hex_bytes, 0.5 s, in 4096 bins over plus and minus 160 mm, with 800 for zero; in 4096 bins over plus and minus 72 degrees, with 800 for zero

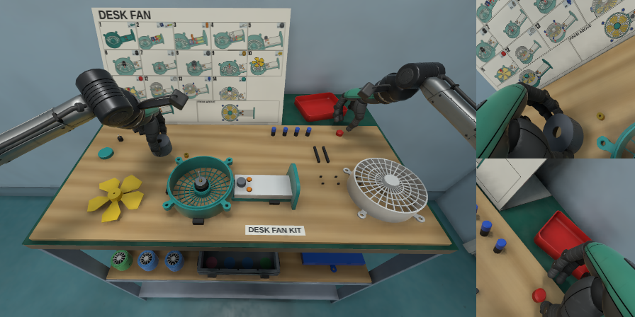R 319 409 505, 0 100 -1, -32 0 95, 32, tips 15 24 125, 24 70 125, 6 71 125, -10 40 66, -21 39 59. L -197 371 383, 0 100 1, 16 1 -99, 44, tips 15 -14 125, 24 -74 125, 6 -73 125, -10 -40 61, -21 -41 55. Base. Head 0 40. Camera 469, 0 75 66, 100 0 0

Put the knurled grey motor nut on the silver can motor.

800800800800800800ABA800800800800800800800800800800800800800800800B6DBE26AA800800800B188008008008008008008008008008027EF7DA7F97F97E0800800800800800
